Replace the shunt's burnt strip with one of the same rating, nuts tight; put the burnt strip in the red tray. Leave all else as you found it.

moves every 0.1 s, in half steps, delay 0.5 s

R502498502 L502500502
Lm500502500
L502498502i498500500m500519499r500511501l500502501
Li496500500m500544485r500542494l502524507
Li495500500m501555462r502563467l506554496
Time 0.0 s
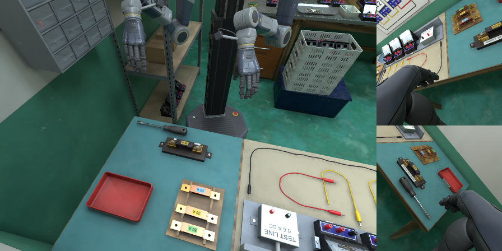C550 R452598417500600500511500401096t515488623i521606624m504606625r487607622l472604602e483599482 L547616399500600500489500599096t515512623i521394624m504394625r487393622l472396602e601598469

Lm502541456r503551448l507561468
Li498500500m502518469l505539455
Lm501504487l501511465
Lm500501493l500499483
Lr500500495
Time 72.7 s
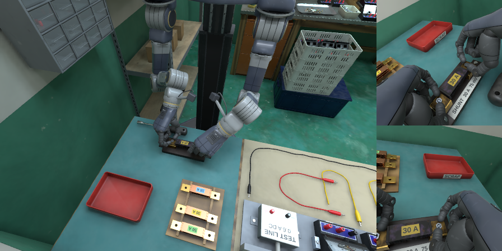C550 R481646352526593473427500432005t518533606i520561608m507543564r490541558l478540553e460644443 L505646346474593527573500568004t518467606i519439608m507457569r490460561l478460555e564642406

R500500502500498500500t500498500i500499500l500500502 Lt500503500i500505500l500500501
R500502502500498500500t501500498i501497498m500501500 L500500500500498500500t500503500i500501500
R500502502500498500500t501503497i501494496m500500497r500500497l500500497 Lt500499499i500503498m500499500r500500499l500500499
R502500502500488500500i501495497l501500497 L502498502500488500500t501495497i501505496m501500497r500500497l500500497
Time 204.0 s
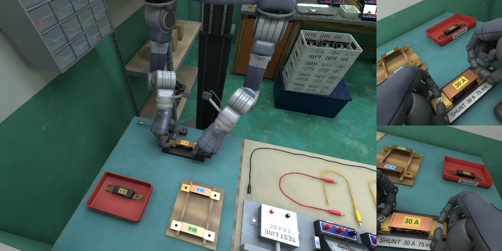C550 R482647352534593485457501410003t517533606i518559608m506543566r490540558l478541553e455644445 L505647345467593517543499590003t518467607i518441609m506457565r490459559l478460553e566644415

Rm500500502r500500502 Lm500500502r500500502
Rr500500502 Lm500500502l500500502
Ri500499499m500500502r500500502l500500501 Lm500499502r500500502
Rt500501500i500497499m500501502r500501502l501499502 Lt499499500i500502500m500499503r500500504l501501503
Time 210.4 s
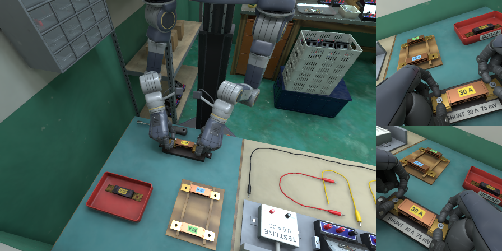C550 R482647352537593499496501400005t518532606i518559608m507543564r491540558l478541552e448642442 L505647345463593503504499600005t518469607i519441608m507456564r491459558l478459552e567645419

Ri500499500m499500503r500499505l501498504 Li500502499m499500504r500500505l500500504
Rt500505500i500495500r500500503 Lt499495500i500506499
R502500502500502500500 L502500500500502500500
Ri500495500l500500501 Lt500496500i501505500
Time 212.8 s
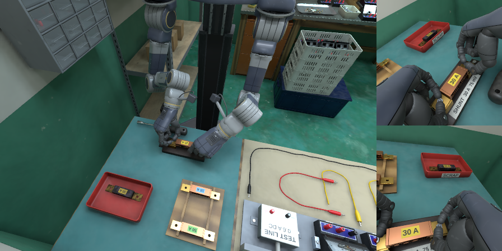C550 R481647352525593472425500434000t518536606i518556608m507543564r490541557l479541552e455643440 L505647345476593528576500565000t518465606i519445608m506456564r490459557l479459552e564642405

R500498496498400498500t500499500 L502500504500398500500t500501500
R500496496498406500500 L500498504498406500500
R498496498498442500500i500502500m500500504r500500503l500500503e443472464 L500498502498442500500t500499500i499498500m500500505r500501503l501502503
R498496500498480498500m500500506r500500504 L500498500498480500500m500500506r500501504
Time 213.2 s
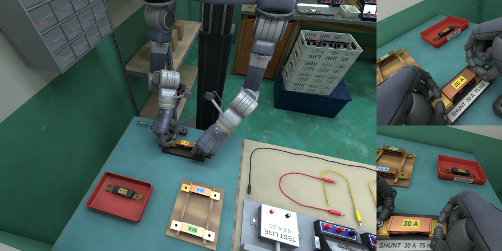C550 R481647352532593482449501414001t518535606i518558608m507544564r491541558l479541552e455644445 L505647345468593520551500586001t518465606i519443608m506456564r490459558l479459552e565644413

L502498502500496500500m500500506r500500504l500501502
R504498502500500500500m500500504l500500502 Lm500500504r500500503l500500502
Rr500500502 Ll500500502
Rt500504501i500495500m500500504r499500504l501498505 Lt500496500i500505500m500500503r500500504l500500504
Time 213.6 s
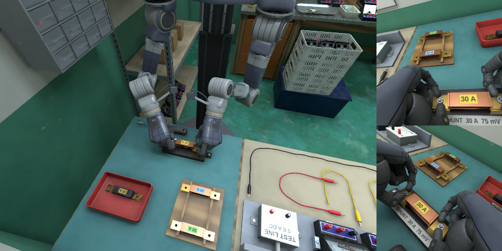C550 R482647352536593508520501402004t518533606i519560608m507543564r491540558l479541552e442639438 L505647345464593493480499598004t518468606i519440608m506456564r490459558l478459552e566645419

Rt500505500 L500500500500502500500t500495500i501506500
R502500502500502500500i500495500 Li501506499
Rt500498500i501495500r500500501 L502500502500502500500t500502500i501506499
R502500500500502500500i500499499 L502502500500502500500i500501499
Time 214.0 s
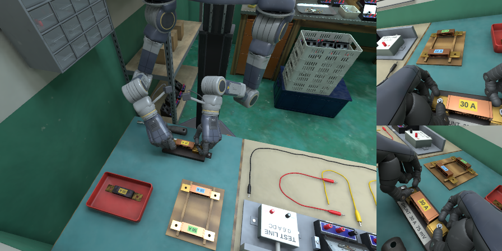C550 R482647352536593511529500404005t518533606i518562608m507543570r491540562l478541555e439638437 L505646345464593489470500596004t517467606i518438608m506457571r490459562l479461556e565645418

Rt500501498i500497497m500501499r500500499l500500499 L502502500500502500500t500499498i500504498m500500499r500500499l500500499
R502500502500510500500t500504498i500496497m500500497r500500497l500500498 L502500502500510500500t501494497i501505497m500500497r500500497l500500497
R500500504500544502500t500503498i500497498l500500497 L500500502500544500500t501496497i501503498l501500497
R500500506500578502500t501504498i501495498m500500497r500500497 L500500500500578500500t500497498i500502499m500500497r500500497
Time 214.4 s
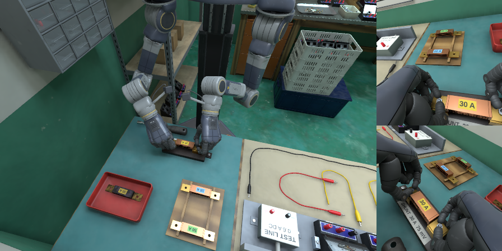C550 R482647352536593511529500404000t518536607i518557608m507543574r490540566l479539560e439638437 L505646345464593490471500596000t517464607i519443609m506457574r490460566l479461559e565645418

R500500506500594500500m500500497r500500497l501501497 L500500500500594500500i500503499m500500497r499500497l501499498
R502500506500598500500t500505498i501494497m500500497r500500497 L500500498500598500500t500497498i500504498m500500497l500500498
R502500508500600500500i501493497m500500497r500500497l501501498 L498500500500600502500t500496498i501505498m500500497r500500497l500500498
R502500506500592500500t500506497i501492496m500500497r500501497l500500498 L498498500498594502500t500495498i501506497m500500497l500500498
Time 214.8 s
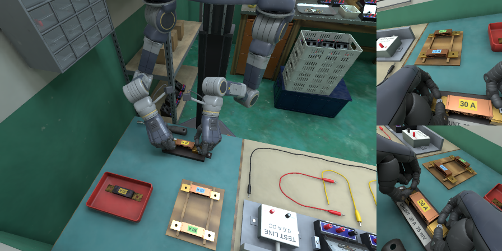C550 R482647352537593510525500403000t518535606i519556607m507544573r490540565l479539559e440638438 L505647345464593491475500597000t518466606i519445608m506457573r491459565l478461558e565645418

R502500504500558500500m500500497l500500498 L500498500498558502500i501507497m500500497r500499497l500499498
R502500504t501506497m500500497r500501498l500501498 Lt500494497i501507496m500500497l500499498
R502500504500504500500i502492495r500501498 Lt500493496m500499498r500499497l500499498
Rm500501498l500501499 L502498504500500500500t500492496i502508496m500499498r500499498
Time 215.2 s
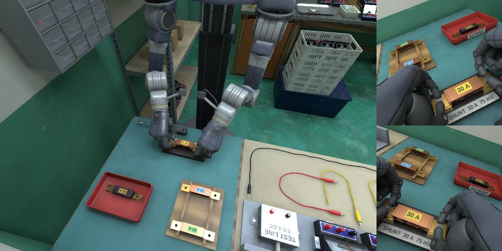C550 R481647351534593486460500408000t518535606i519556608m507543569r490540561l479540555e454644445 L505647345467593516540499592000t518465606i519444608m506457569r490460561l479460555e566645415

Rr500501498l500501499 Ll500499499
R502500502500494500500t500505498i501494497r500501499 L502498502500496500500t500494497i501506497m500499499
R502500502500470500500t500502499i500498499r500500501e495502520 L502500504500470500500t500498499i500502499m500500501
R502500502500442500500t500499500i500501500m500499501l500499501 L504500506500442498500t500501500i499499500r500501501l500501501
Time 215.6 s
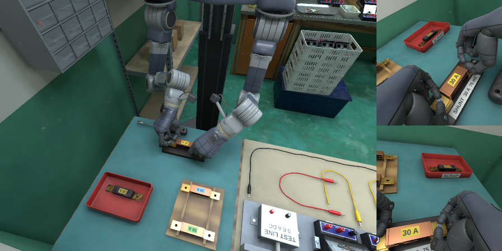C550 R481647351525593472425500434000t518535606i519556608m507544565r490541558l479540553e455643440 L505647345475593528576500565000t518465606i519445608m506457565r490459558l478460553e564642405

R502500500500420500500t500497501i499502500r500499501 L504500506500420498500t501503501i500498500m500501501
R502500498500404500500t500496501i499503500 L504502506500406500500t500505500i499497499
R502500496500398500500t500498500 L504500504500398500500t500502500
R500498496498398500500 L502500504500398500500
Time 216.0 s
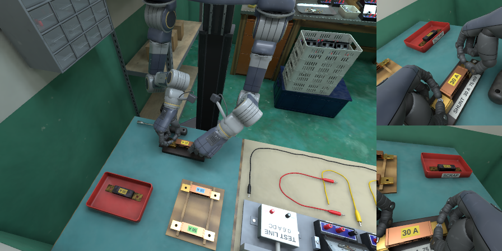C550 R481647352525593472425500433000t518535606i520556608m507544563r490542556l478542551e455643440 L505647345475593528575500566000t518465606i520444608m506456563r490458557l478458551e564642405

R498496496498418500500i500502500m500500502r500500501l501500501e428464457 L500498504498418500500i499498500m500500501r500500501l501500501
R496496498498460498500m500500505r500500502l501499502 L498496502498458500500i500498500m500500505r500501503l501501504
Rr500499503l501499502 Lm500500506r500501506
R504498502498498500500m500500504l500499502 Lm500500506l500501502
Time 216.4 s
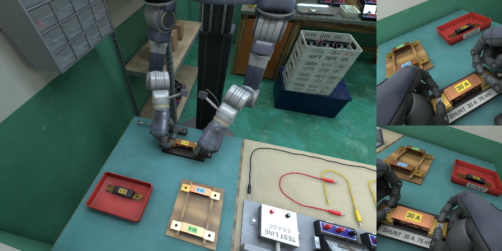C550 R482647352536593491473501404003t518533606i519559608m507544564r490541558l478541552e452643445 L505647346465593511528499596003t518467606i519442608m506456564r490459558l478459552e566645418

Rr500500502 L502498502500500500500m500500504l500500502
R502498502500500500500r500500502l500500502
Lm500500502r500500502
Rt499504501i500495500m499500504r500500504l500500504 Lt500495500i500505500m500500502r500500502l501500503
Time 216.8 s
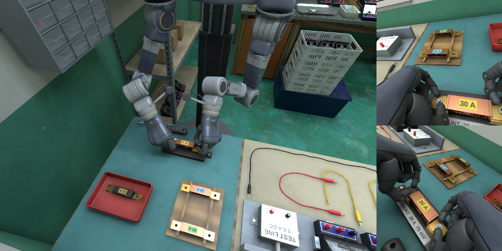C550 R481647352536593511529501404005t518533606i518561608m507543566r490541559l479540553e439637437 L505647345464593489471500596004t518467606i518439608m506456566r490459559l478460553e565645418

R500500502500502500500 L502500500500502500500
Ri500495500 Li500505500
R502500500500502500500t500498500i501495500 L502500500500502500500t500502500i501505500
R502500500t500498499i500498499 Lt500503500i501505500
R502500500500502502500t501502498i501496497m500500499r500500499l501500499 L502502500500502500500t500500499i500502499
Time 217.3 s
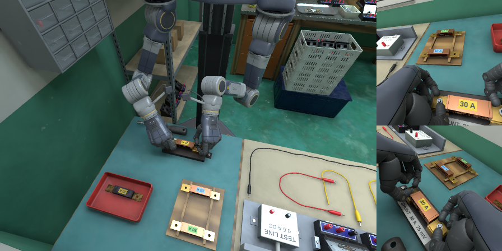C550 R482647352536593511529500404005t518533606i518561608m507543570r491540562l479539556e439637437 L505647345464593489471500596004t517467606i518439608m506457572r490460564l478460557e565645418

R500500502500522502500m500500497r500500497l501500497 L500502502500522500500t501495498i501503497m500500497r500499498l500500498
R500500506500558500500t501505498i501496498 L500500502500560500500t501492496i501505496r500500497
R500500506500586500500t500505498i501495498m500500497r500500497 L500500500500586500500m500500497l500500497
R502500506502598500500t500505498i501494497m500500497r499500497l500500498 L500500498500596500500t500492496i501508496m500500497r500500497
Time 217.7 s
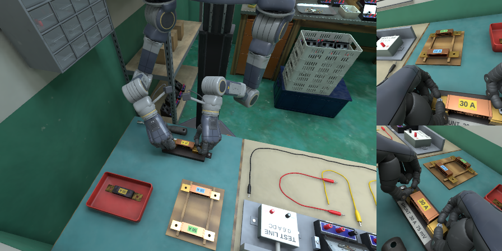C550 R482647352536593511528500404000t517535607i518557609m506543574r491540566l478539559e440637437 L505647345464593490472500596000t517465607i518444608m506457574r490460566l479461560e565645418

R502500506500600500500t500506497i501493496m500500497l500500498 L498500498500600502500m500500497r500500497l501500498
R502502506500598500500i501492496m500500497r500500497l500501498e515502479 L498500500498600502500m500500497r500500497l501499498
R502500506500580500500t500507497m500500497r500501497l501501498 L500498500498580502500m500500497r500500497l500499498
R502500504500542500500m501500497l501501498 L500498500500540500500
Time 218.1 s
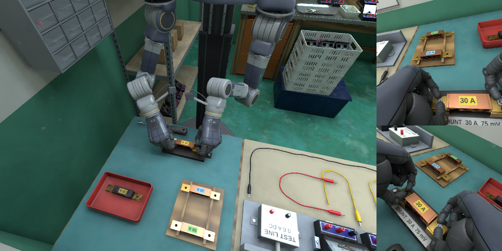C550 R482647352537593503507500400000t518535606i519556608m506543571r491540563l479539557e445640441 L505647345463593498494499600000t518465606i519444608m506457572r490460564l479460558e566645419

Rm501500497r500501498l500501498 L502498502500510500500m500500497r500499497l500500498
Rm500501498r500501498
L502498502500500500500m500499498l500499498
R502500502500486502500t501504498i501495497 L502500502500486500500t500496498i501504498l500500499
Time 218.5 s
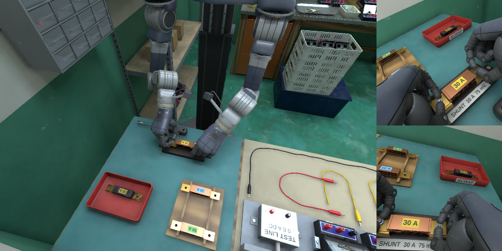C550 R481647352530593477438501422000t518535606i519556608m506543568r490540560l479540555e455644443 L505647345471593524563500578000t518465606i519444608m507457568r491460561l479460555e564643410

R502500502500458502500t500501500i500499500m500499501r500499501 L504500504500458500500t500499500i500501500m500500501r500500501l500500501
R502500502500432500500t500499500i500501500l500500501 L504500504500432498500t500501500i500499500
R502500500500412500500t500497500i500503500 L504502506500414498500t500504501i499497500
R502500498500400500500t500495501i500503500e454488494 L504502506500402500500t500504500i499497499
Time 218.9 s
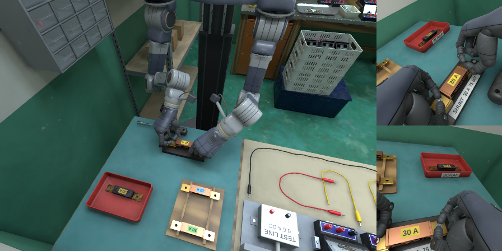C550 R481647351525593472424501435000t518535606i519556608m507544564r490541557l479541552e454643440 L505647345475593528576500565000t518465606i519444608m507457565r491459558l479460553e564642405

R500500496498398500500t500498500 L502500506500398500500
R500498496498402498500 L500498504500402500500t500500499i500499500
R500496496498434498500 L500496502498434500500t500499500i500498500m500500504r500500502l500500502
R500496498498472498500 L500496500498472500500m500500506r500501504
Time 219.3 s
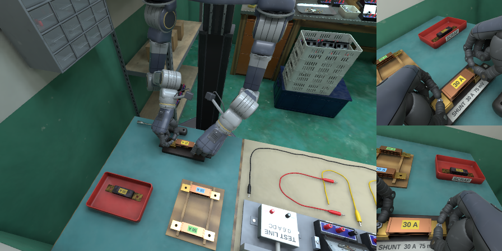C550 R481647352531593481446501416000t518536606i519557608m506543565r490541558l478541552e455644445 L505647345469593520554500584000t518465606i519444609m507456565r491459558l478459553e565644412

Ri499502500m500500502r500500502l500500501 Lm500500506
Lm500500504r500501503l500500502
hold
Rl501499501 L500500502r499500503l501501503
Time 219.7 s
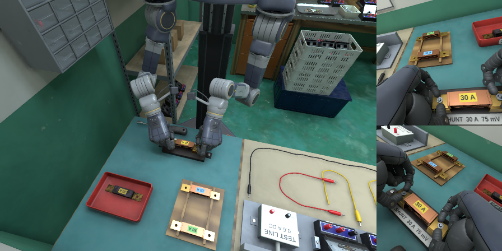C550 R482647352536593508518501402004t518533606i519560608m506543565r490541558l478541553e442639439 L505647345463593494482499598005t518469606i518441608m507456565r491459558l478459553e566645419

Rt500505500i501495499m500501508r500500506l501498506 Lt500495500i500505500m500500502r499499503l501502503
R500500502500502500500 L502500502500502500500
Ri501495500 L502500502500504500500i500505500
R502498500500502502500t499497500i500495500m500500502 Lt500502500i501505500
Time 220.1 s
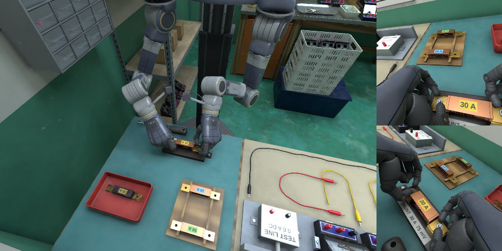C550 R482647352536593511530500404004t518533606i518561608m506543566r490541559l478541554e439637437 L505647345464593489470500596004t517467606i518439608m507457572r491460562l478459556e565645418

R502500500500502502500t500498499i500499499 L502502500500502500500t500502499i500502499
R502500502500502500500t500502498i501497497m500500498r500500499l500500498 Lt500498497i501504497m500500499r500500499l500499499
R500500504500518500500t500506497i501495496m500500497r500500497 L500500502500518500500t501493496i501505496m500500497r500500497l500500497
R500500504500556500500t500506497i501494497m500500497l501500497 L500500502502556500500i501506497l501500497
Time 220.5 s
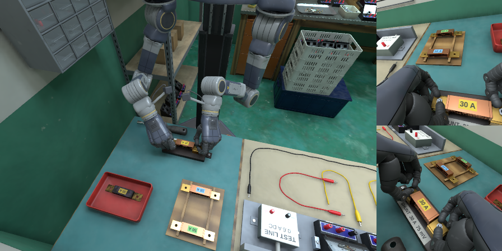C550 R482647352536593511529500404000t518536606i519558608m506543573r490540564l479539558e439637437 L505647345464593489471500596000t517465607i518442608m507457574r490460566l479461559e565645418

R500500506500588500500t500507497i501493496m500500497r500500497 L500500500500588500500t500492497i501507497m500500497r500500497l501500497
R500500506500600500500m500500497r500500497l501501497 L500500498500600500500t500492497m500500497r500500497l501499497
R502500506500602500500m500500497e540512509 L498500498500602500500m500500497
R502502506502602500500m500500497r500500497l500500498 L498500500500602502500m500500497r500500497l500500498
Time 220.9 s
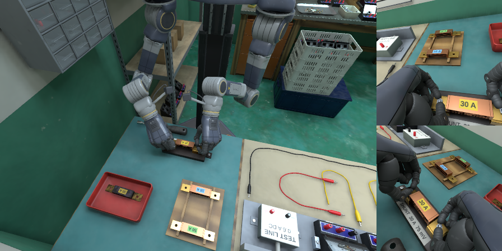C550 R482647352536593511527500404000t518535606i519556607m506543574r490541565l479539559e440638437 L505647345464593490473500596000t518466606i519445608m507457574r490460566l479461559e565645418

R502500506500586500500m500500497l500500498 L498500500498586502500m500500497r500499497l500500498
R502500504498546502500m500500497r499501497l500500498 L500498502498548502500
R500498502500514500500 Li502508496m500500497r500499498l500499498
Rm500500497l500501498 Lt500494496i501507496m500500497r500499498
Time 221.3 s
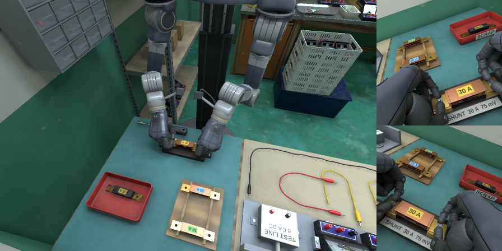C550 R481647352536593490471501404000t518536606i519557607m507544570r490541562l479539556e453643445 L505647345465593512529499596000t518465606i519444608m507457570r490460562l479461555e566645417

Rm500501498r500501498 L500500502t500493496
Rt500504498i501494497m500501498 Li501508495m500499498r500499499l500499499
R500500502500496500500t500502499i500497499 L502500502500496498500t500495498i501505498m500499500
R500500502500488500500t500501500i500499500m500499501r500500501l500500501 L502500504500488498500t500499500i500501500m500500501r500500501l500500501
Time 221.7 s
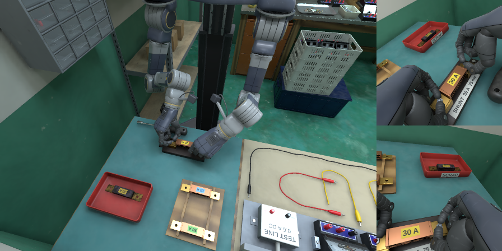C550 R481647351524593471423500437000t518536606i519557607m507544566r490541559l479540553e454643439 L505647345476593529578500563000t518465607i519444608m507456566r490459558l479460553e563642405

R500500502500468500500t500499500i500502500r500499501 L502500504500468500500t500501500i500499500r500501501l500501501
R500500502500436500500t500497501i500503500 L504502504500436500500t501503501i500497500
R500500500500414500500 L504502506500414500500t500504500i499496500
R500498498498406500500t500498500e464490503 L502498506500406500500i500497500
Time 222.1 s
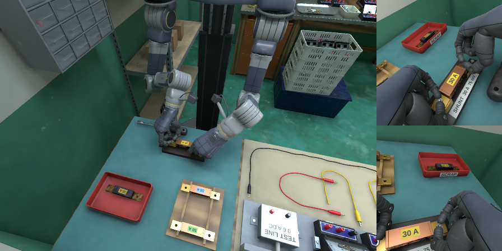C550 R481647351524593471422501437000t518536606i519557608m507544563r490542556l479541551e454643438 L505647345476593529578501563000t518465606i518444608m507456563r490458557l478459551e563642404

R500498496498404500500t500500499 L502498504500404500500t500501500
R500498496498404500500i500501500m500500501r500500501l500499501 L500500504500404500500i500499500
R500498496498418500500m500500505r500500503l500500503 L500498502498418500500t500499500i500499500m500501505r500500502l501501503
R500496498498456498500m500500506r500499503l500500503 L500496500498456500500m500500506l501501504
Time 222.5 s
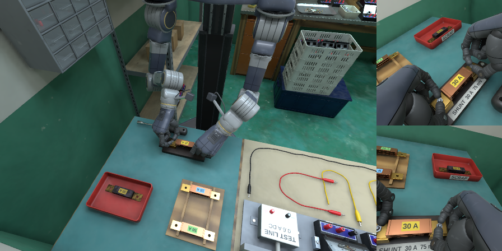C550 R481647352531593480442501419002t518534606i519558608m507544564r490541557l478541552e455644444 L505647345470593522558500581001t518466607i518443608m507456564r490459558l478459552e565644411

Rt500500501i500501500m500500506l501499503 Li500499499m500500506r499500504l500501503
R504498504m500500505r500501504l500500502 Lm499500505r500500504l500500502
Rr500501504l500500502 L502500502500500500500r500500504l500500502
Rr500500504l500500502 Lr500500502
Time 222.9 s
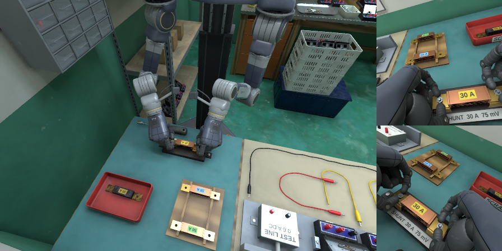C550 R482647352537593504510501401004t518533606i519559608m507543565r490541558l478541552e443640440 L505647345463593497490499600005t518468607i518440609m507456564r490459558l478460552e567645420

Ri499500500r500500502 Lm500499501r500500502l500500502
Rt500505500i500495500m500500501r500499502l501499502 Lt500495500i500505500m500499501r500500503l501500503
hold
R502500502500502502500i501495500 L502498502500502500500i500505500m500500501
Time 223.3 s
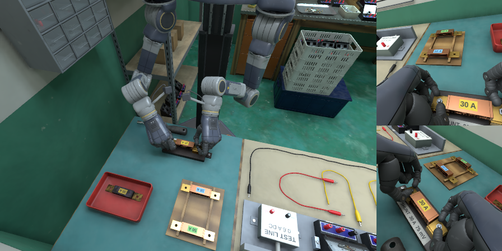C550 R482647352536593511529500404004t518533606i518561608m507543572r490540561l478540556e439637437 L505647345464593489471500596004t518467607i518439608m507457571r490459562l478461556e565645418

Rt500498499i501495500 Lt500502500i501505500
R502500500502502500500t500499499i500498499 L502500500502502500500i501505500
R502502500502502500500t500502497i500496497m500500498r500501498l500500499 Lt500501499i500502499r500500499l500500499
R502502504500518500500t501506496i501495496m500500497r500500497l501500497 L500500502500518500500t500496497i500503497m500500498r500500497l500500498
